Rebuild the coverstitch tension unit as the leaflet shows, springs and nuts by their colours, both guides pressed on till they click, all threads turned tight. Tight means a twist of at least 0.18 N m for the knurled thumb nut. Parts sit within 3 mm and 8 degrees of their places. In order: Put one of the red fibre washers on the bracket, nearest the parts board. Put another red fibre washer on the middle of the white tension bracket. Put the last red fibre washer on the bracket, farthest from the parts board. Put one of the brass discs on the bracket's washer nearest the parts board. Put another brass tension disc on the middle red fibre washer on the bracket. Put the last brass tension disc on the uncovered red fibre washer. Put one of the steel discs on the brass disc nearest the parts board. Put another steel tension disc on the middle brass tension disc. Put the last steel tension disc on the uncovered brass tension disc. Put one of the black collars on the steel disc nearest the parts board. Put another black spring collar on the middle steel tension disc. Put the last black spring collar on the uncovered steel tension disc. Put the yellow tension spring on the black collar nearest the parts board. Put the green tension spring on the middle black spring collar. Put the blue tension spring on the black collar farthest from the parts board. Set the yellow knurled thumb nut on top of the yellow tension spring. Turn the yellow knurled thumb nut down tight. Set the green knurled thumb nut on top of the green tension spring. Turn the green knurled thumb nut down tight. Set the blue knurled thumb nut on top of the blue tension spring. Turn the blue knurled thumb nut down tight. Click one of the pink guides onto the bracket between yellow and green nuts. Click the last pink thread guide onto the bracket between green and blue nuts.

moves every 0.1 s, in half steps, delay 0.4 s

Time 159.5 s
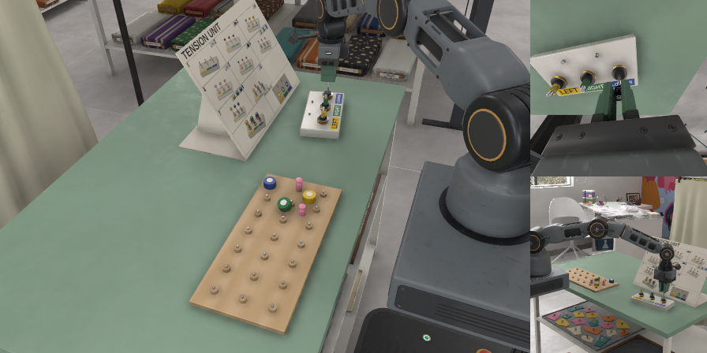C539 R533655542498600500519500598012e560580465

R499504503
R499506503499500498500
R501508502
R500508500
R500510500
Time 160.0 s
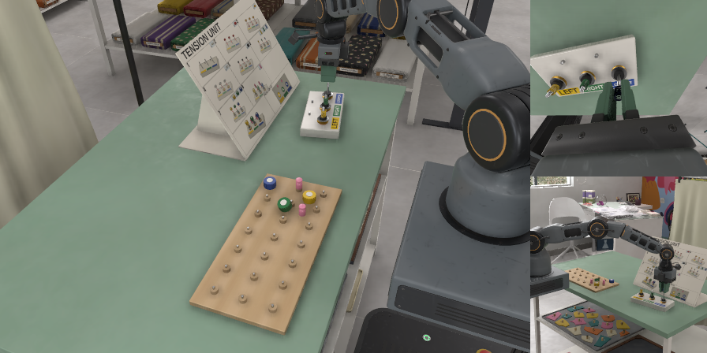C539 R533654542498600501519500598012e560579465

R500510500
R500506500
hold
hold
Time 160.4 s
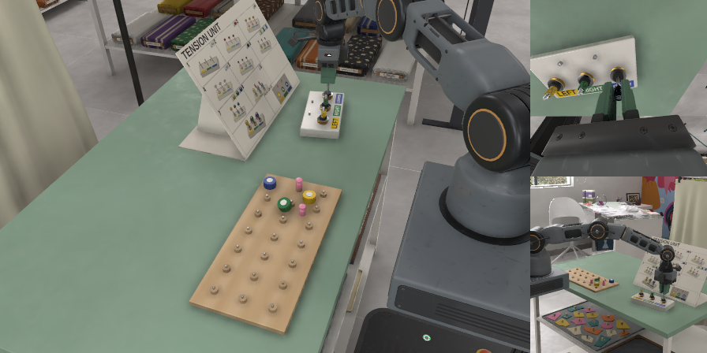C539 R533656543499600500519500598012e560582466

R500514500
R500528500
R499532498
R500526500500500500514
R498514501
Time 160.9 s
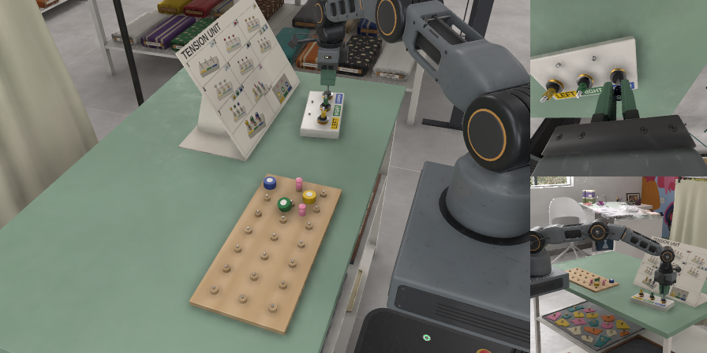C539 R533657543499600500519500598012e560582466

hold
hold
hold
hold
